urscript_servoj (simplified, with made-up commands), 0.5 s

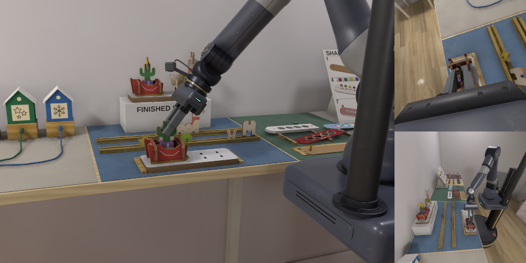R joints -38 38 100 59 33 80, 377 383 96, -1 59 -81, 100 0 -1, 17. Torso joints 534. Base. Camera -540 629 371, 90 -32 -28, -33 -94 3
servoj([-0.6641, 0.6588, 1.7381, 1.0327, 0.5819, 1.3895])
rq_move(217)
set_torso([0.534])
set_base([0.000, 0.000, 0.0000])

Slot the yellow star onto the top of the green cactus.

servoj([-0.6028, 0.5464, 1.7691, 0.9287, 0.6632, 1.4640])
set_base([0.000, 0.000, 0.0002])
